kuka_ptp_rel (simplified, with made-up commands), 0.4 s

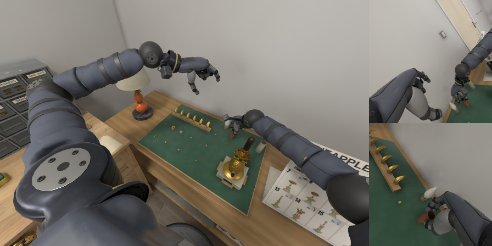R joints 77 -5 -94 51 60 -48 38, 651 137 71, 0 -1 -100, 86 50 0, 17, tips 15 31 124, 24 62 125, 6 64 125, -10 40 60, -21 39 55. L joints 84 84 -69 119 100 -37 -3, 519 269 361, 40 -30 -86, -69 52 -50, 50, tips 15 -2 124, 15 -92 126, 7 -43 74, -10 -40 66, -21 -39 59. Torso joints 658. Base. Camera 113 51 612, 55 44 -71, 63 -78 0

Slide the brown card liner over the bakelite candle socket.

R: PTP_REL {A1 2.96, A2 1.29, A3 2.00, A4 3.43, A5 1.10, A6 -3.70, A7 0.21}
R: GRIP(2.1)
R: SET_ring({ring_x 0.1, ring_y 0.1, ring_z -1.7})
R: SET_little({little_x -0.3, little_y 1.2, little_z -2.6})
L: GRIP(50.6)
